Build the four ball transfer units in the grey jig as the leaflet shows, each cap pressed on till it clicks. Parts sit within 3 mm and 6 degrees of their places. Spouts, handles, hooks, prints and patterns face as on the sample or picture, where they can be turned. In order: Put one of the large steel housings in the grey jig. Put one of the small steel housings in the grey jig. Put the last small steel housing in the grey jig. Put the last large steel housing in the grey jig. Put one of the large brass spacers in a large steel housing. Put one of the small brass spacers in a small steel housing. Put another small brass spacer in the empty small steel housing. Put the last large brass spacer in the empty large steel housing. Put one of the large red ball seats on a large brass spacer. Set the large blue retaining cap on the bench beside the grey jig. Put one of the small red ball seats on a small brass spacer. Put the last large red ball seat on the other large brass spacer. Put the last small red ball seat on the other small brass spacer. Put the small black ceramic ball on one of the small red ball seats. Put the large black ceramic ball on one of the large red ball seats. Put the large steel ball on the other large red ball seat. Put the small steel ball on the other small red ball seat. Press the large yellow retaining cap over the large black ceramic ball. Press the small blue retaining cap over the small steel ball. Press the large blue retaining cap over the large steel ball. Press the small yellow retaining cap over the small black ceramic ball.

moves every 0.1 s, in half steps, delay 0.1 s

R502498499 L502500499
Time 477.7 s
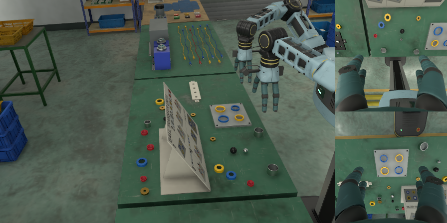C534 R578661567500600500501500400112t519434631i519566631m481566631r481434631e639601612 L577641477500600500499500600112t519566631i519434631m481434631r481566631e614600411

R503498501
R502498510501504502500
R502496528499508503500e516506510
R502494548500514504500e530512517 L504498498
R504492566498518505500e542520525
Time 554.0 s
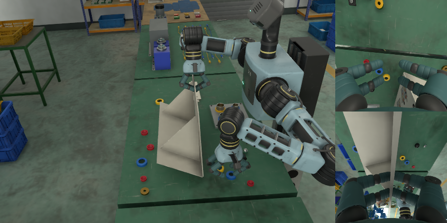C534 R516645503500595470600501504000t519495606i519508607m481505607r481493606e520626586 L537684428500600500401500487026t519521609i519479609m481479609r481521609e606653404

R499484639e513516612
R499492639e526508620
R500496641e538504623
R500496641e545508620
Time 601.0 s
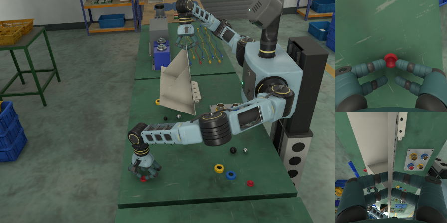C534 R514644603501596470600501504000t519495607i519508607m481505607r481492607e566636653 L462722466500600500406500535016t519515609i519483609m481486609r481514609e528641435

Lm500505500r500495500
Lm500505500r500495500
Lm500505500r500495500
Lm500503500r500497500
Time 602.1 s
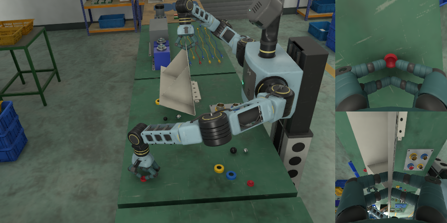C534 R514644603501596470600500504000t519495607i519508607m481505607r481492607e566636653 L462722466500600500406500535015t519515609i519484609m481495607r481505607e528641435

R503496492 L502494499
R503496481 L502484499501498502500
R503496463502500499500 L504466498501494502500
R503498444 L505446496500490500500
R506498421 L514422492500486500500
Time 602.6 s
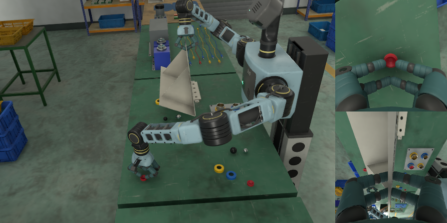C534 R514644600501596471600500504000t519495607i519508607m481505607r481492607e565636652 L462720466500600500406500534015t519515608i519483609m481495607r481505607e528640434

R506498396 L525402487502486499500
R507498380 L547394477502486499500
R508498371 L569396464502486499500e557450437
R508498367498500501500 L590412453499484498500e574456427
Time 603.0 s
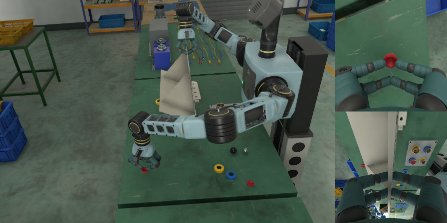C534 R514644586501596472600500504000t519495607i519508607m481505607r481492607e555635648 L465705464499600500404499527015t519514608i519483609m481495607r481505607e532633429

R508498367 L609432444499484498500
R506498368e420478429 L620456439499484498500
R506498368e423478423 L626474439501486497500
R506498368e428474414 L629488435501486497500
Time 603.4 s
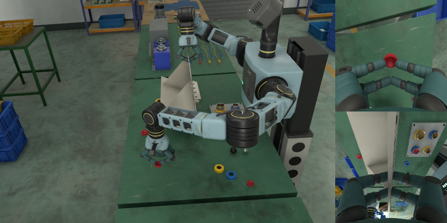C534 R515644564501596471600500504000t519495607i519508607m481505607r481492607e541632638 L481693456499600500402499518015t519514608i519483609m481495607r481505607e547628416

R506498368e433472405 L630496437501486497500t500493496i500513491
R506498368 L631500436501486497500
R504498369 L630500437501486497500
R507498370 L630502437498486496500
